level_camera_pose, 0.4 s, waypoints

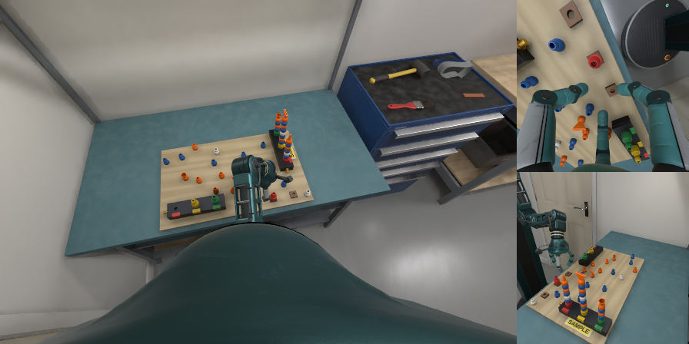R 14 757 376, 0 100 -1, -72 -1 -70, 51, tips 0 -34 153, 29 17 152, -29 17 152. Base. Camera 869, 0 86 51, 100 0 0
R503689344500600499428499430051t500500500i500500500m500500500 B500500500

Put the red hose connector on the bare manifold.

R516694345500600500436500424051
